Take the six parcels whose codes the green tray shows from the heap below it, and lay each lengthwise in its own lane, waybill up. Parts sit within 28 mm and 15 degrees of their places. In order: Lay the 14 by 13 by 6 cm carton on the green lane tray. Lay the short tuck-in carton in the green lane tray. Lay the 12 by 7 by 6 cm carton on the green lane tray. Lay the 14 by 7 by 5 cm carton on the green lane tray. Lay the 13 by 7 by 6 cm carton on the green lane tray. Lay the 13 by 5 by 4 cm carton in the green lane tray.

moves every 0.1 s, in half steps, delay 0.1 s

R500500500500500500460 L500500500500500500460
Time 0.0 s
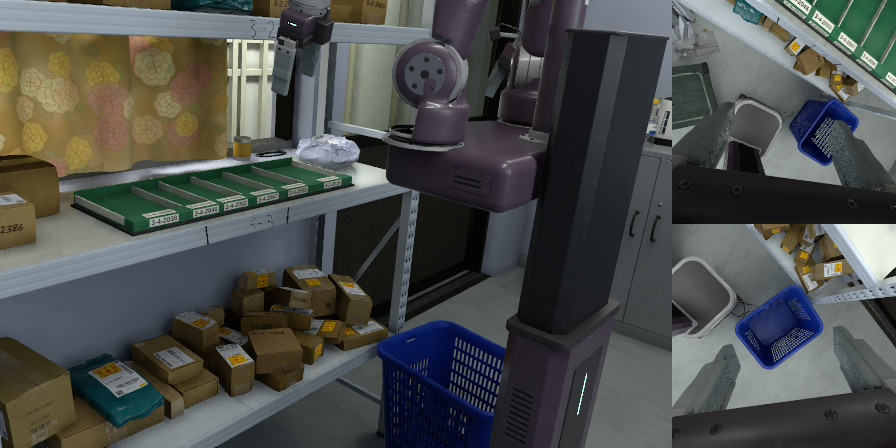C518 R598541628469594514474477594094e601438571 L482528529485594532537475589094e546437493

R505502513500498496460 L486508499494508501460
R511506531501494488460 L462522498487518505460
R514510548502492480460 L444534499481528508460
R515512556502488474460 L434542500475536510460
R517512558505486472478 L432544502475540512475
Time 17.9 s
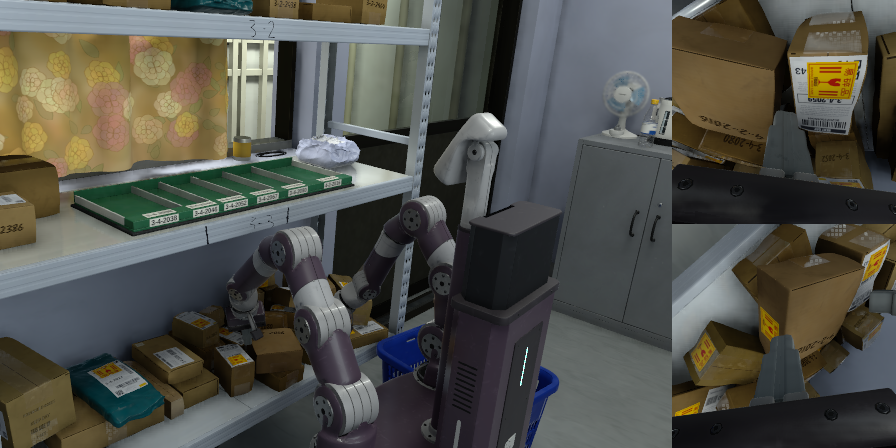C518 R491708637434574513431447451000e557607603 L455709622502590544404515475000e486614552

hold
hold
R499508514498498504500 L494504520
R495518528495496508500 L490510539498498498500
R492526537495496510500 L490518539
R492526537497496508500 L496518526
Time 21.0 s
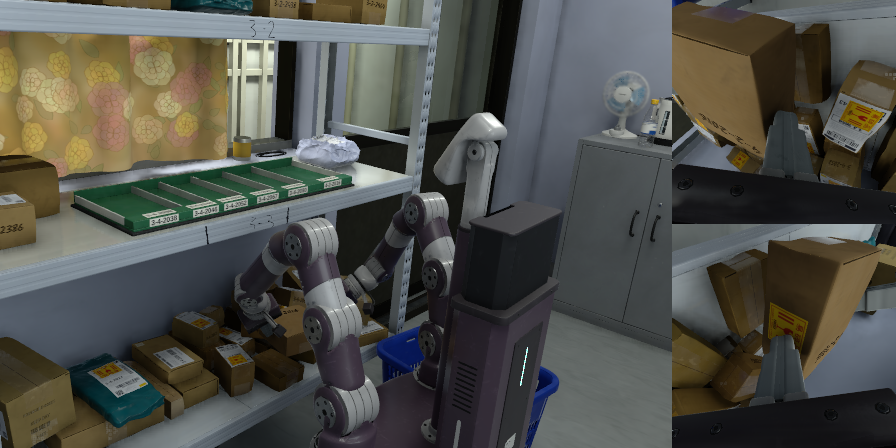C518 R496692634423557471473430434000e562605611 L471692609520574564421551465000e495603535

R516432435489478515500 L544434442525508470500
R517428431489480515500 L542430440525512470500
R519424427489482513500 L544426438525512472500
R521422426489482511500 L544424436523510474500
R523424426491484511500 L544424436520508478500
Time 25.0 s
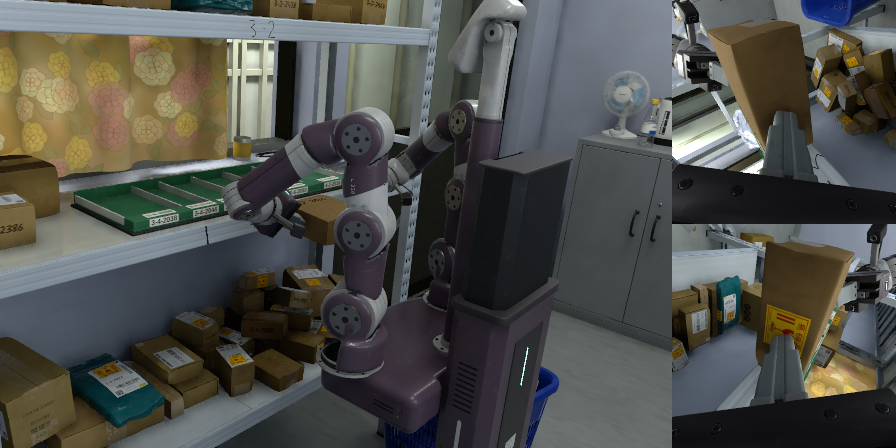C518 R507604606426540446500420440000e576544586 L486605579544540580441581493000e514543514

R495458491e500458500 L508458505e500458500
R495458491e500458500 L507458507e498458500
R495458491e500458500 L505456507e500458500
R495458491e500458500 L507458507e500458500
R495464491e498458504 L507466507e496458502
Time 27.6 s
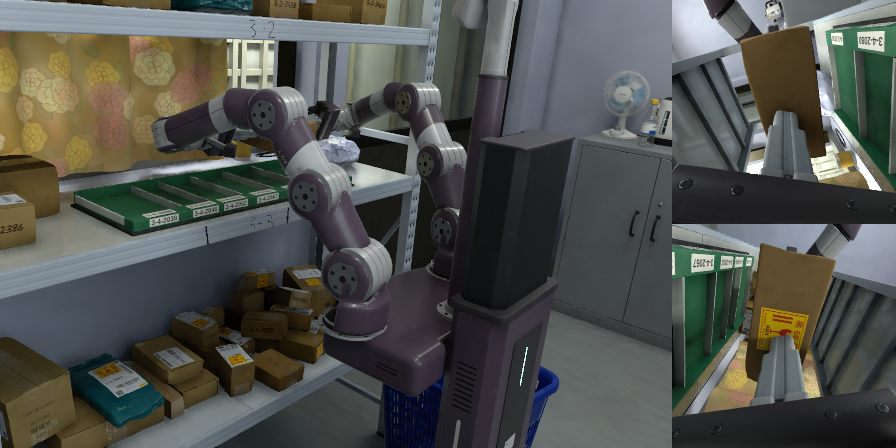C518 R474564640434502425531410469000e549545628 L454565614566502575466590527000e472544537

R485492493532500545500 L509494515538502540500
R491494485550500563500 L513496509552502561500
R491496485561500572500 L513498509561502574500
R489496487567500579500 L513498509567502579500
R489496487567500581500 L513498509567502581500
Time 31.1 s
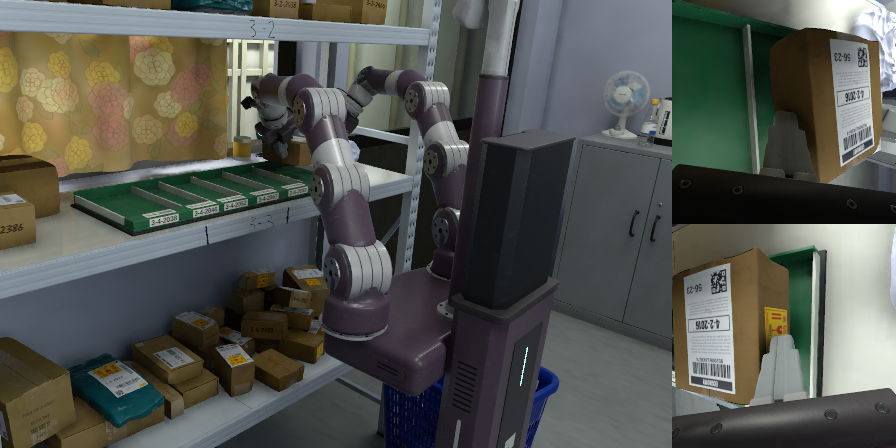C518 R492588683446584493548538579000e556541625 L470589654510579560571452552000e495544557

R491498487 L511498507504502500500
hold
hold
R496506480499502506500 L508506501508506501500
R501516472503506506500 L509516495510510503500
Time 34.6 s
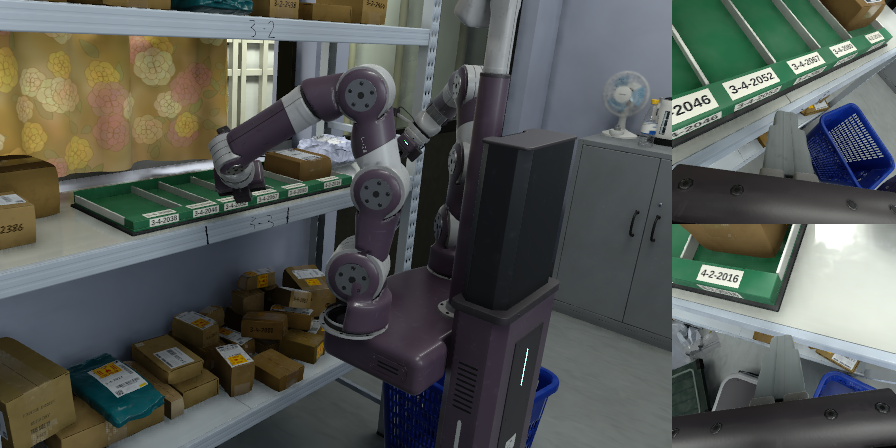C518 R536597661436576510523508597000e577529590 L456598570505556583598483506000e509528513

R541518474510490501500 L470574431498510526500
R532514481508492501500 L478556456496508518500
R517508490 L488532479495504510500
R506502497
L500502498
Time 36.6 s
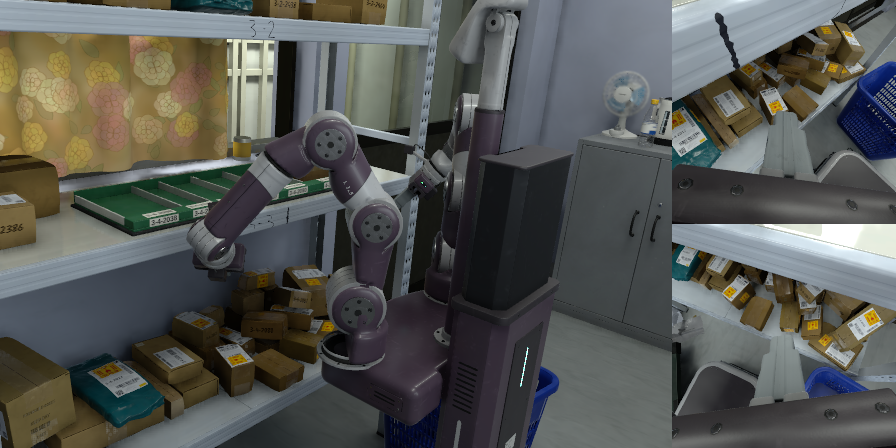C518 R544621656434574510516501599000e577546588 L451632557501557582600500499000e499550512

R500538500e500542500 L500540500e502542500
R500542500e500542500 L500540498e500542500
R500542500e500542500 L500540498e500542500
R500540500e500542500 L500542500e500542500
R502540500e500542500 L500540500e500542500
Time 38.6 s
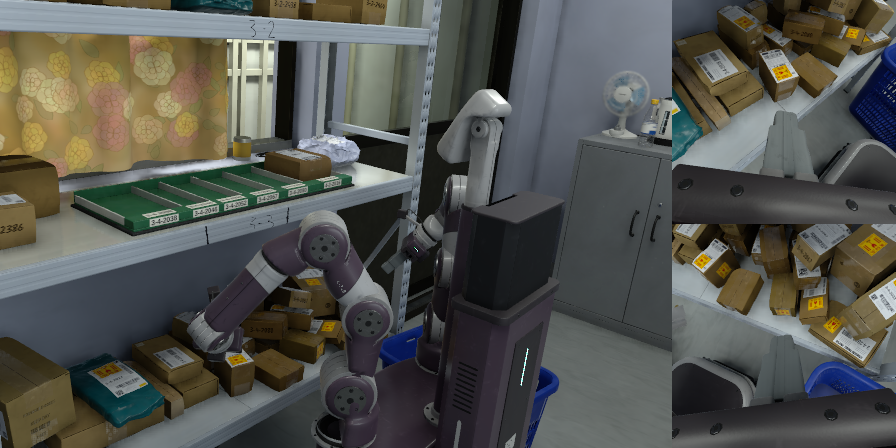C518 R544665656434574510516500599000e577591588 L451676557501557582600500499000e499595512

R500526500e500538496 L500526500e508534501
R500516500e500524498 L500516500e504522500
R500508500 L500508500
hold
hold
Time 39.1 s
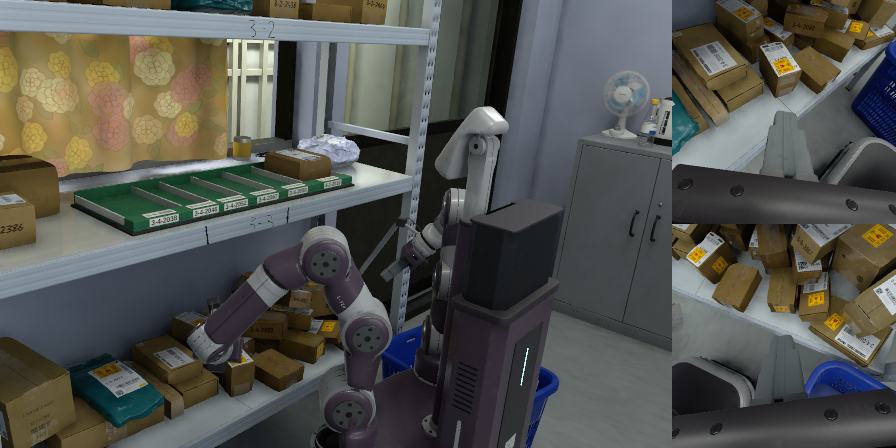C518 R544669656434574511516500599000e577596588 L451680557501557582600500499000e500600512

hold
R474508498500504502500 L489500509498496498500
R444518495500508504500 L476502518496492496500
R415528490499510506500 L466504523494488495500
R395534484499510508500 L461508528492486495500
R384534475499510510500 L453512534491484493500
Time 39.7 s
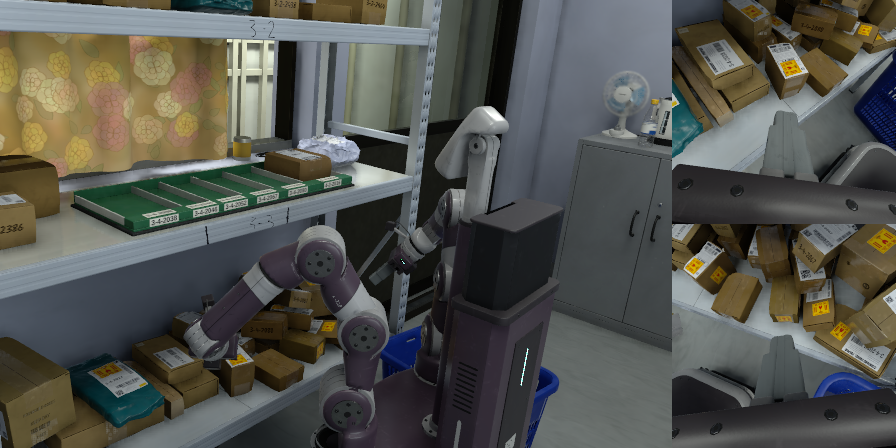C518 R530674655433573514521502598000e576597588 L445681561498560580600497505000e497601513

R381532467497510510500 L448516539491482493500
R383528461497504506500 L446520541488482495500
R386524457496498502500 L448524541486480495500
R386518455496498500500 L446526541488480495500
R384516453496498500500 L446526541488480497500
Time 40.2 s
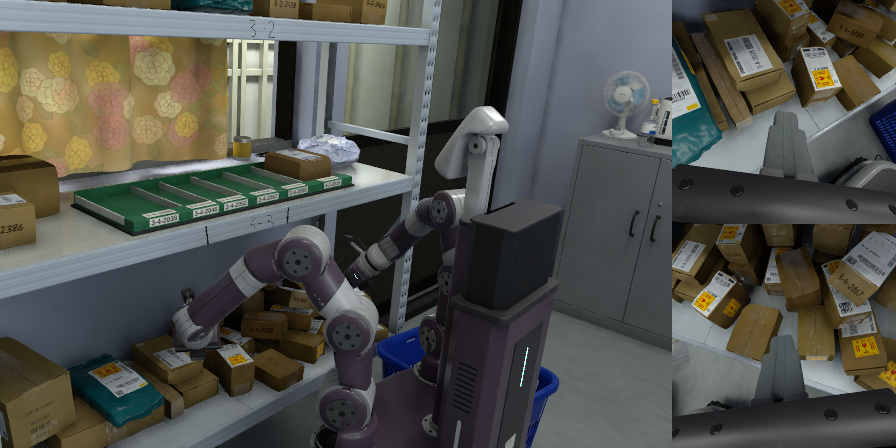C518 R499682646431571514525505597000e570598594 L432687571490569572597492521000e488603519

R386514453498500502500 L444524541490480497500
R388512453498502502500 L444522541492478495500
R390514455498506504500 L446524539494478495500
R389518459498510504500 L446524539496476498500
R391522463498514504500 L446526539498476500500
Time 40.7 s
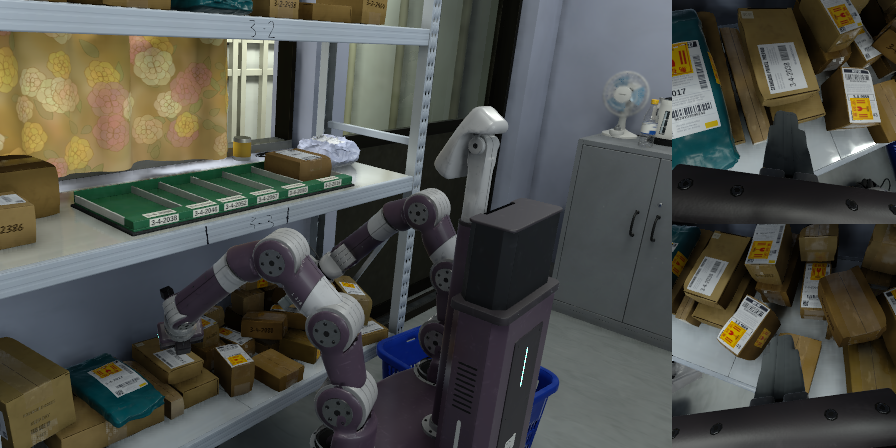C518 R468688634432572515528507596000e553603598 L417694582482576563592489539000e478609527

R389526465496518504500e409530501 L446528539498476500500e482518518
R386534469496522502500 L450532535496478500500
R386542471494526501500 L453534534496480500500
R384548477490528501500 L459532530498482502500
R387552479486530499500 L467524525498484502500
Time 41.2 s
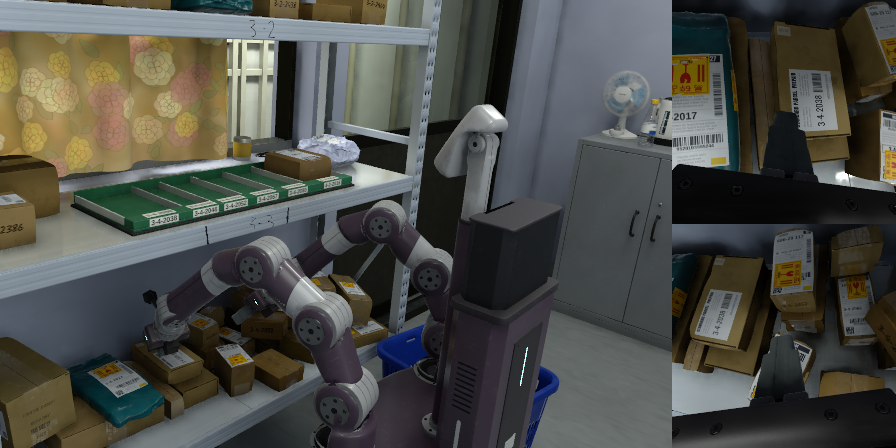C518 R439698626435572524546511588000e527615597 L403703592472578556582490556000e469617536

R409550485486526497500 L474520520498488502500
R435536488486520499500 L480514516500490502500
R466516495 L491508509
R488504499
R498498500500500502500 L500496500
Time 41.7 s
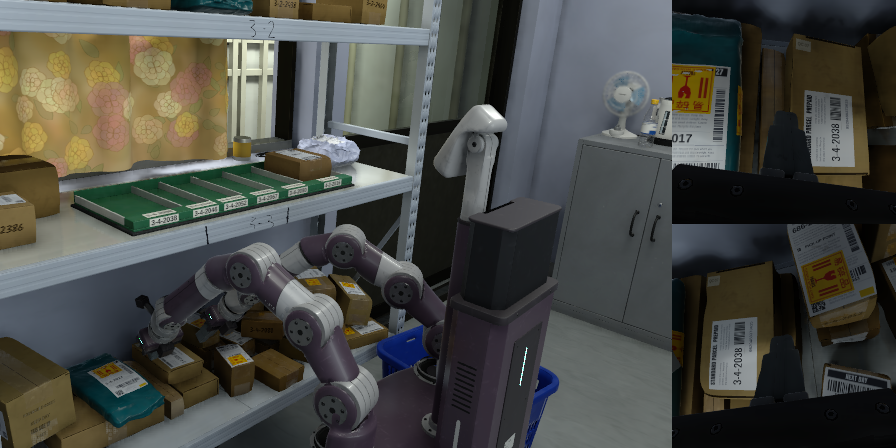C518 R421708623442577527561519577000e513627596 L398708596467579552577491563000e466621539

hold
hold
R485512511 L487508513502504496500
R468526523498498500500 L471520525505508492500
R466538523 L471530525505508492500
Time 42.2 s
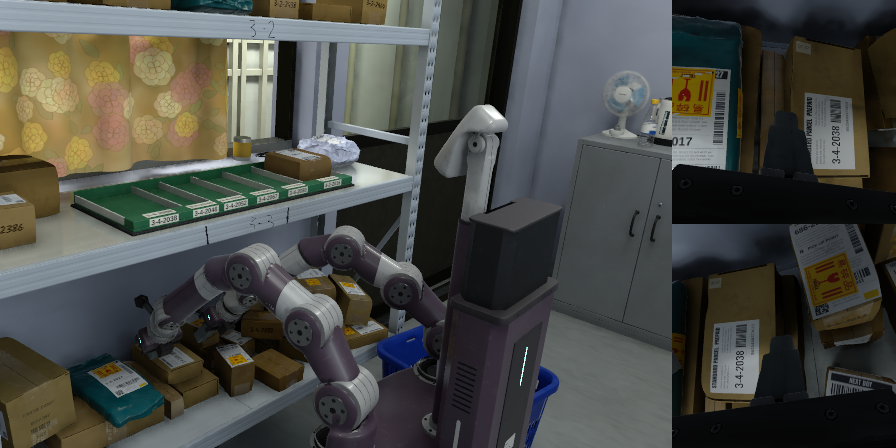C518 R419710624442577527560519577000e510631598 L396709598469579554578489562000e462625541

R474534518498500502500 L482528520505504494500
R485530507 L493526511502502498500
R492528499 L499526506
R495516493 L506516505
R495504491 L509504507
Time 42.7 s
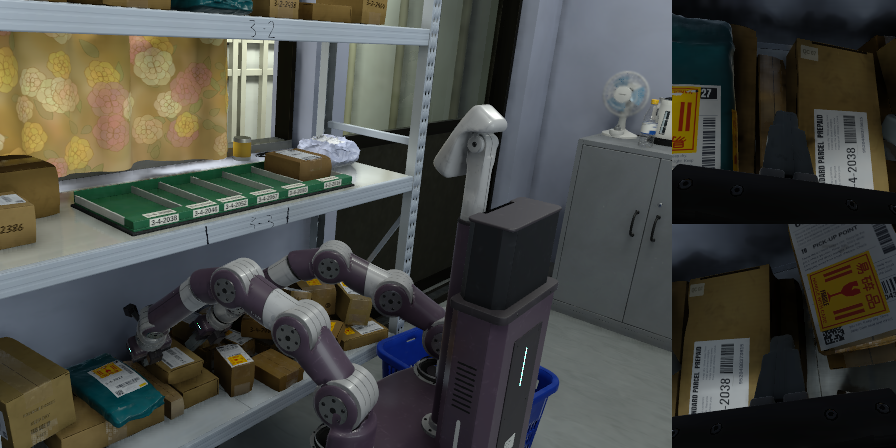C518 R413719626442577525560520577000e506639599 L392717601474579556580485559000e458631543

R495498491 L509498507
R495498491 L509500507
R495498491 L509500509
hold
L509500507
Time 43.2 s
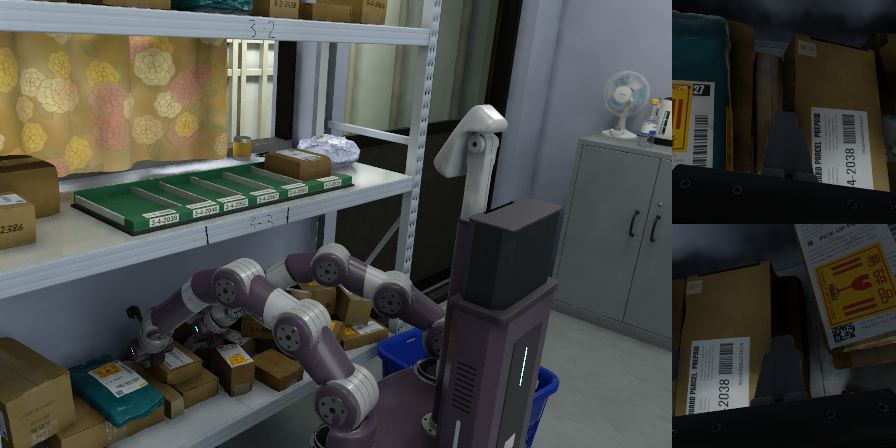C518 R413720626442577526561519577000e506640598 L393718602472579555579486560000e458631544

hold
R495496491 L509496507
R497478490 L512478505
R502454484 L518456502
R515432471500496502500 L529440489504502498500
R528426454502494500500 L545436472506500497500
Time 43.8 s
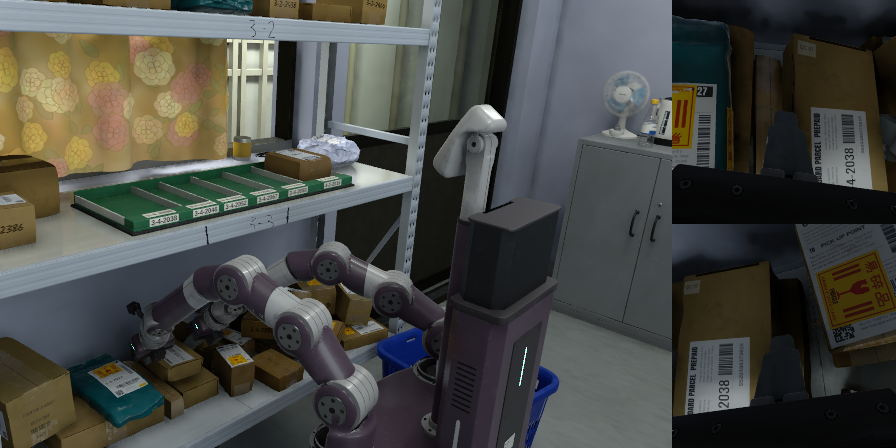C518 R414714625443577527561519577000e508634597 L394712601472579555579486560000e462625541

R542434438502492500500 L559444453508498497500
R553444429504492500500 L570456442509498495500
R560454423504492500500 L576464439507498495500
R564458422502492498500 L579468435505498492500
R564462424498492496500 L579470435505498490500
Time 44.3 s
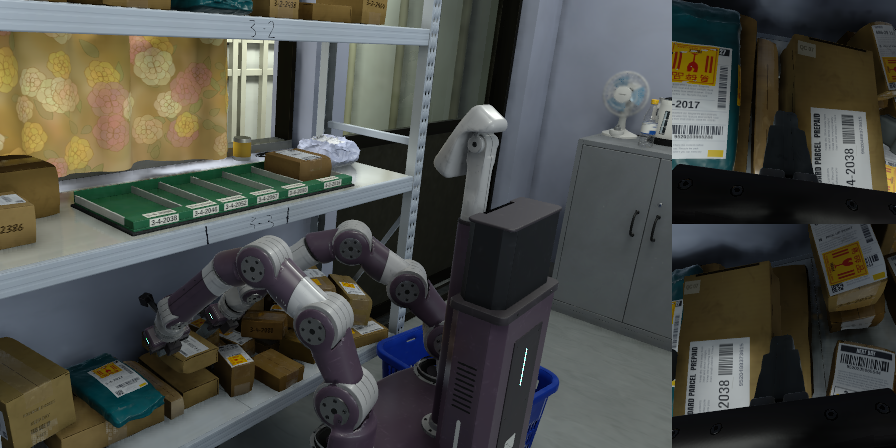C518 R427700610443577529558513580000e521617588 L409699585470576558576482563000e478610529

R566464424496492496500 L580472437503500490500
R568466424495494493500 L580472439499500488500
R569466426493494491500 L582472440495500485500
R571470426489494489500 L584474440492502483500
R573474429485496487500 L586476442490502481500
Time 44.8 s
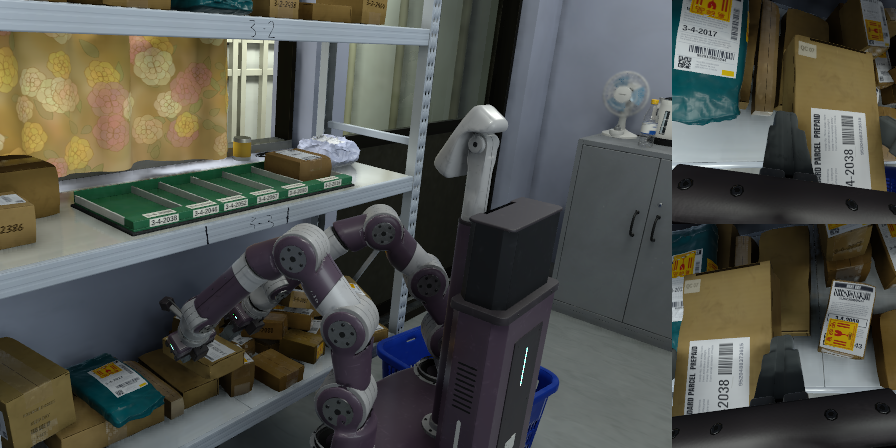C518 R446691592448581525556511582000e536605581 L428691567474579556572477565000e496600519

R579478431482498482500 L588480444486502479500
R581480433478498480500 L589484448482504476500
R584486440476498480500e530488499 L593488455480504474500e551478487
R587494448476498478500e546482504 L596496461481502472500
R590510464476498476500e541486508 L601514477481500470500
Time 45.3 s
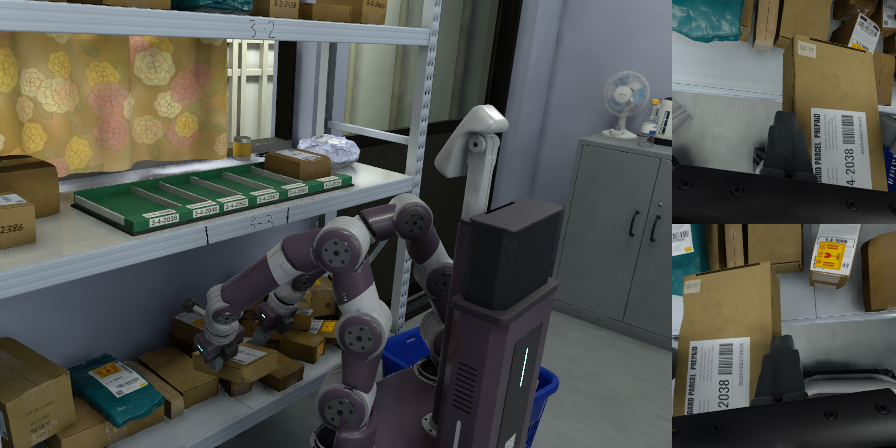C518 R467687577463592512559513580000e550599580 L450687552490590543568475569000e512594514

R590524480476496474500e533490511 L603532492483500470500
R587538492476496476500e523494512 L600544502483500472500
R583548494478498480500e513494511 L596552505482500474500e500502500
R579552489478500482500 L590552501482502476500
R574548483477502484500 L585548494482502476500
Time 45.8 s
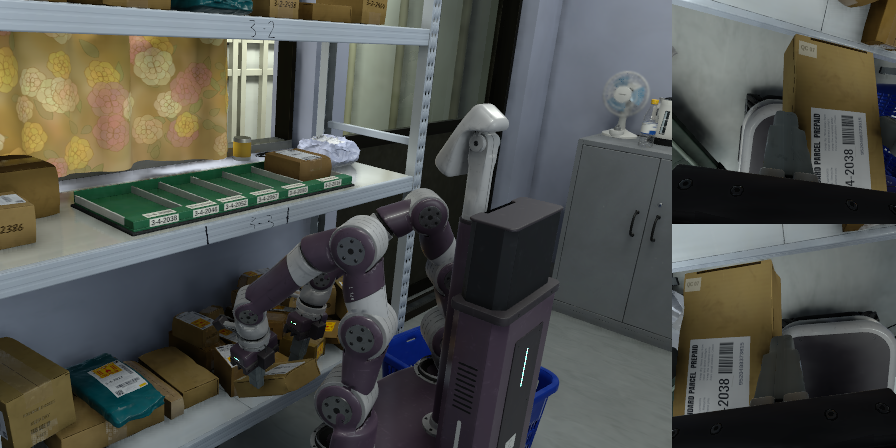C518 R491697574484599494561514578000e555597583 L474697549510596526562474574000e515595513

R558536481481504488500 L569534493486502483500
R540524484487504493500 L551524495489504487500
R519510488490502497500 L530512497
L516504502499500494500
hold
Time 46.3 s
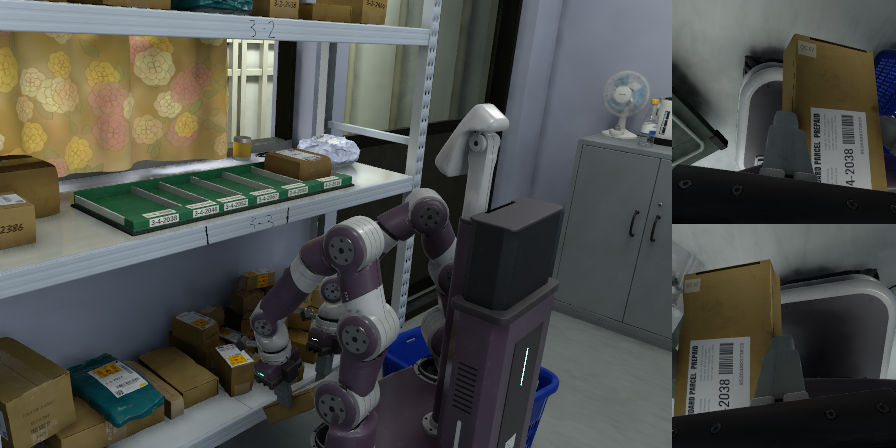C518 R504705571494598483564517575000e556598584 L486704546519597515561476575000e513595514

L506500505
hold
R495492493 L506496505
R495484493e502488498 L506488505e498488502
R495476493e498476500 L506480505e494478503
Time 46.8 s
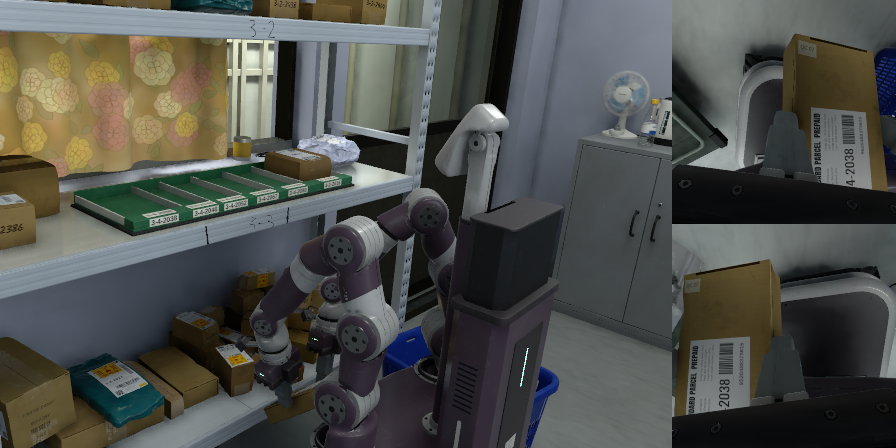C518 R504704571494598483564517575000e556597584 L486703546520597515561476575000e513594514

R492470495e496468500 L506472505e494468503
R492462495e500464500 L508464505e496464502
R494454495e502456500 L508456505e498456502
R495446493e502450500 L506450505e496450502
R493442493e504448500 L506446505e502450500
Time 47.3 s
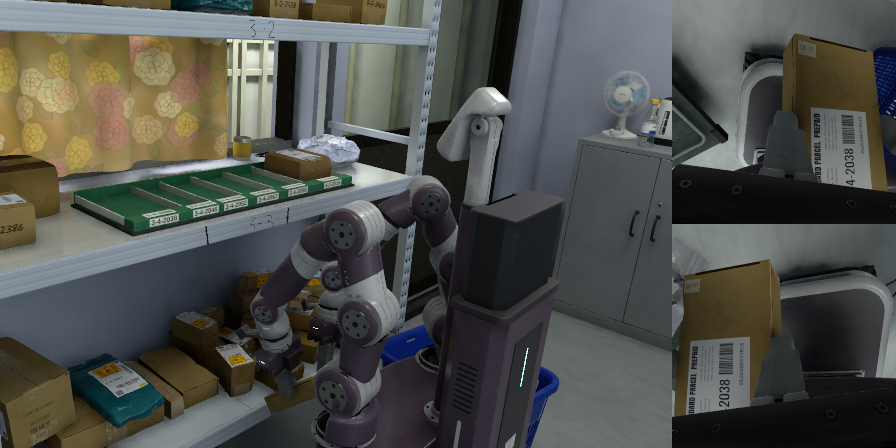C518 R504695571494598483564517575000e556586584 L487694546520597515561476575000e513584515

R493434493e510448501 L506438505e509452495
R495438493e508450501 L508442505e506452497
R494446495e502452500 L506450505e498452500
R494454495e498454500 L506458505e494454503
R492450495e502452500 L506452505e498454502
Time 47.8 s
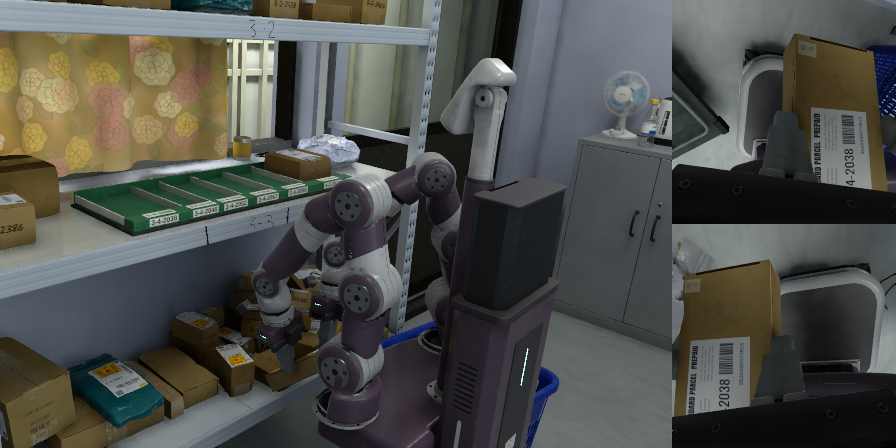C518 R504680571494598483564517575000e557573584 L487679546520597515561476575000e514571514

R493448493e502454500 L506452505e500454500
R495452493e500454500 L506456505e498456502
R495452493e500454500 L506456505e496456502
R492450495e502454500 L506454505e498454502
R492448495e502454500 L506452505e500454500
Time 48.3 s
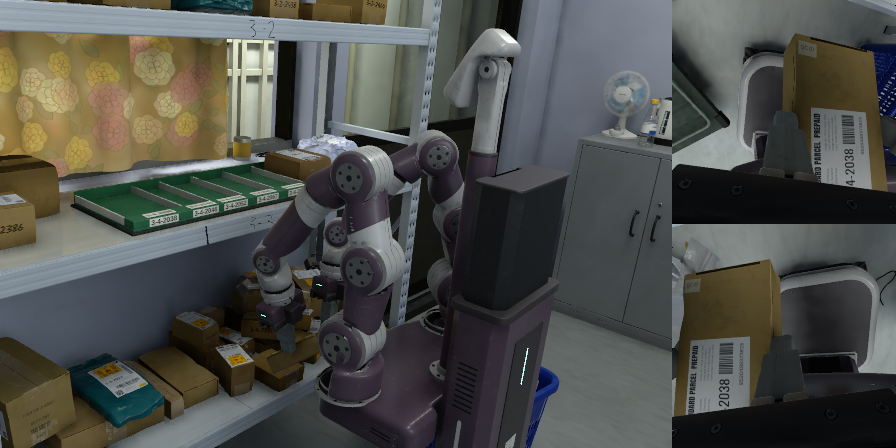C518 R504668571494598483564517575000e557561584 L486667546520597515561476575000e514559514

R494452495e500454500 L505454507e498456502
R495452493e500454500 L506454505e498456502
R493452493e500454500 L506454505e498454502
R494450495e500454500 L506454505e498454502
R494448495e504454500 L506452505e500454500
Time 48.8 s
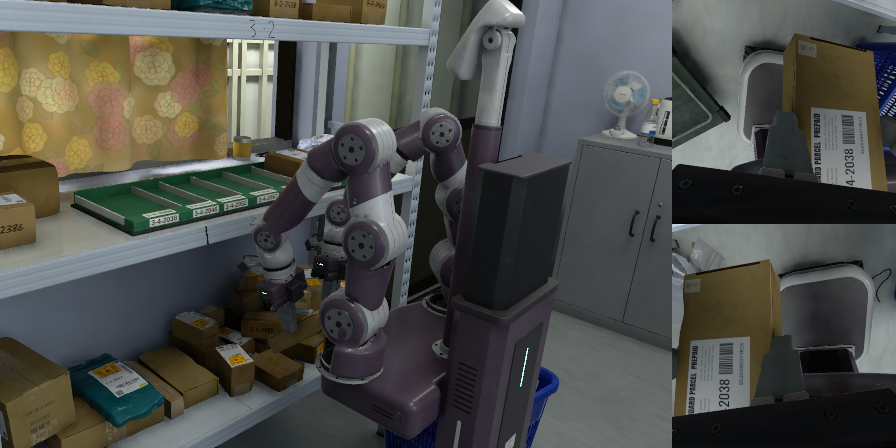C518 R504656571494598483564517575000e557549584 L486655546520597515561476575000e514546514

R494450495e502454500 L506452505e500454500
R495454493e500456500 L506456505e496456502
R492452495e500454500 L506456505e498456502
R492450495e502454500 L506454505e498456500
R494452495e500454500 L506456505e498456502
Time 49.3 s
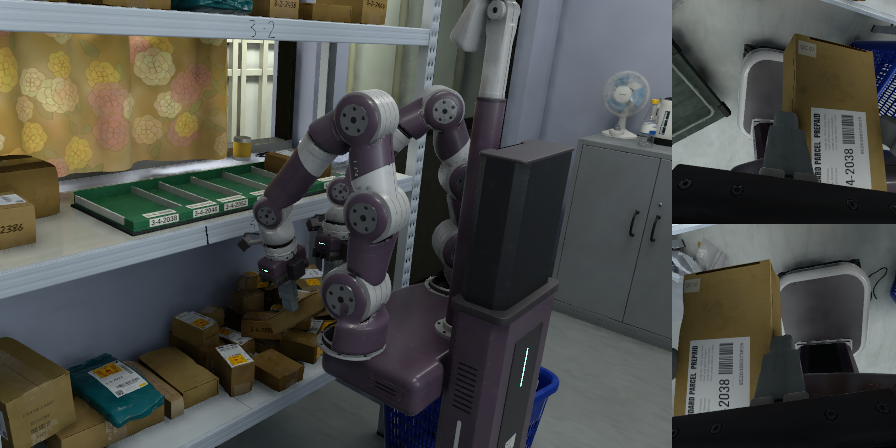C518 R504644571494598483564517575000e557537584 L486643546520597515561476575000e514534514

R495450493e502454500 L505454507e498454502
R494450495e502454500 L505454507e498454500
R494452495e500454500 L508454505e498454502
R494456495e496456500 L508458505e494454503
R493464493e492458499 L506466505e487458507
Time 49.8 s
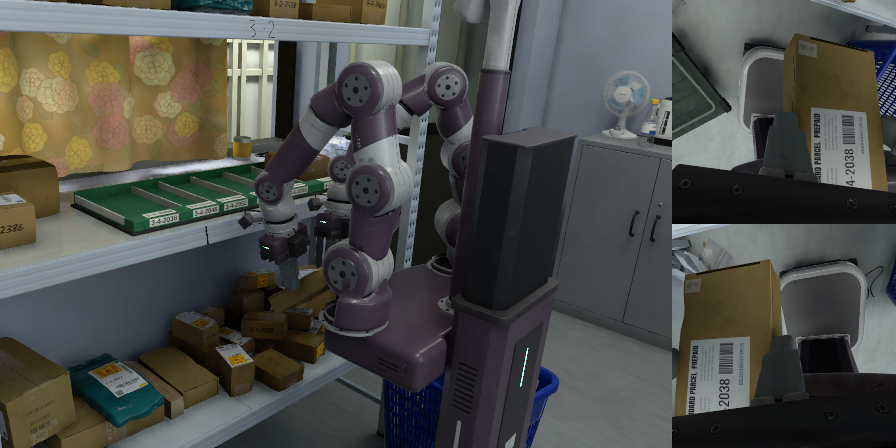C518 R504632571494598483564517575000e556525584 L487631546520597515561476575000e514522514

R493472493e494470499 L506476505e489470505
R495480493e498482500 L506484505e496482504
R494488495
hold
hold
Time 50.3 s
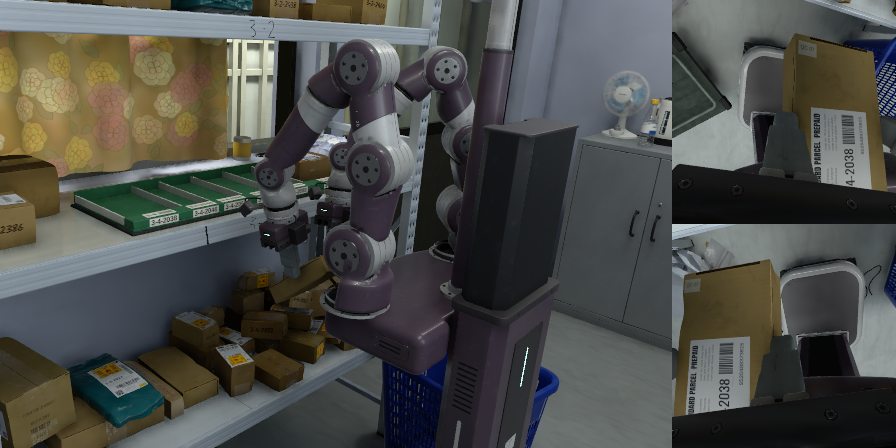C518 R504628571494598483564517575000e555520584 L487627546520597515561476575000e513518515

hold
R485474493499502506500 L496478504506500499500
R471452491503502506500 L484458504508502499500
R459432490505502509500 L472438503512502501500
R451420489505502513500 L464426503514500503500
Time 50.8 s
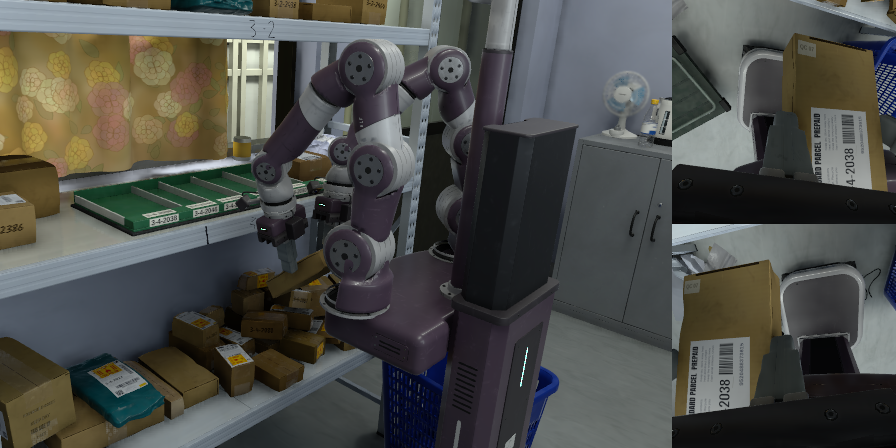C518 R501622571492599486564516575000e559519583 L483621546520596518562474574000e517517512

R445410487504500516500 L456416500515500507500
R441408484506500519500 L452412497517502510500
R435410482506500523500 L446412495517502514500
R432416477504498526500 L445416491516500518500
R426422475503496530500 L441418488516498522500
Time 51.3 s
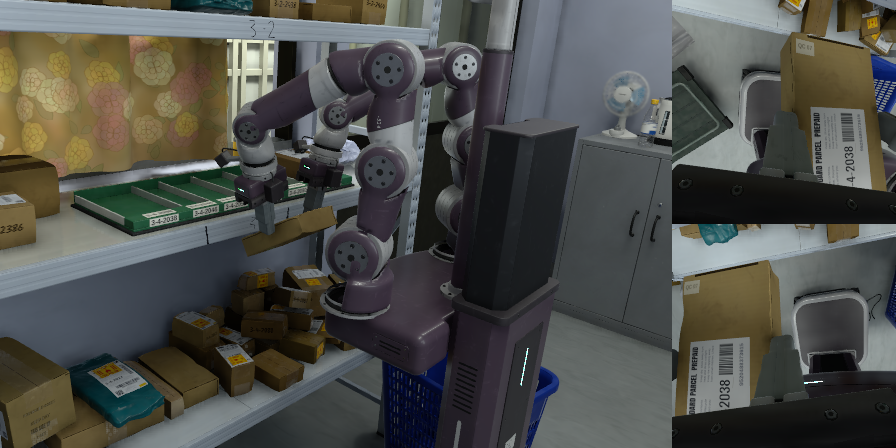C518 R486599569478597495562518576000e563517583 L469599544510595530566472570000e525517511

R422428474505496535500 L437422486518498524500
R416434474507494537500 L431432483520498524500
R410440477507490535500 L425442487520496524500
R401452485507490533500 L416456494522496522500
R394462494509490531500 L409468503522498520500
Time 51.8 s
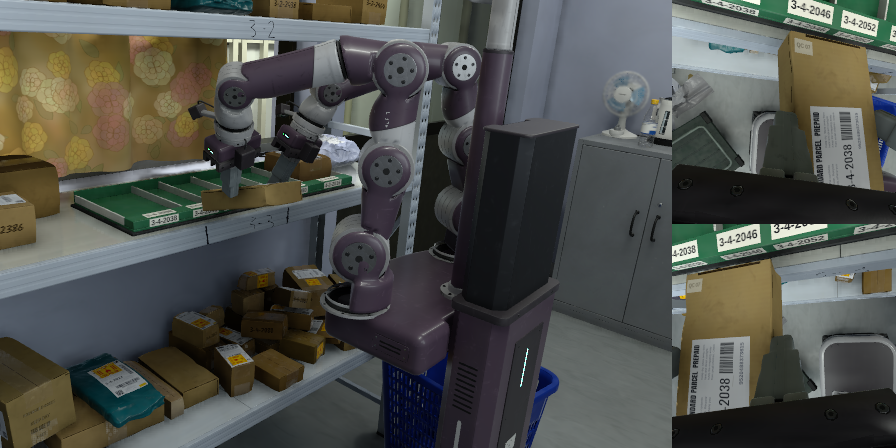C518 R466583564453588501552527581000e558518580 L450581539488589544569476568000e523516513

R393472504508492525500 L404482515521500516500
R392480512506494521500 L403492525517500512500
R396488518504496518500 L404498533515502507500
R397492524504498518500 L406500541514504505500
R399494529502498516500 L407502545512506505500
